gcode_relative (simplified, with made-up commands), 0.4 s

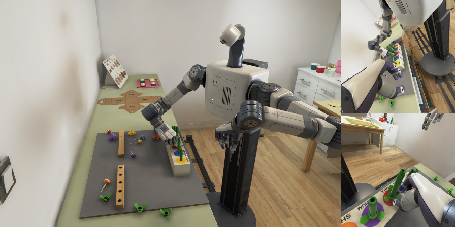R 353 -101 100, -34 7 -94, 5 100 6, 3, tips 15 31 124, 16 54 125, 7 44 67, -10 41 60, -21 40 54. L 389 268 276, 1 -1 -100, 25 97 -1, 23, tips 15 -28 125, 24 -66 125, 6 -66 125, -10 -40 66, -21 -39 59. Base. Camera 1101 789 806, -57 -71 -41, -78 62 1

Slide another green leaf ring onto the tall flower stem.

T1 G91 G1 X0.4 Y0.6 Z-4.9 A0.0 B0.0 C0.0 S0.0
T2 G91 G1 X0.0 Y0.0 Z0.0 A0.0 B0.0 C0.0 S23.3
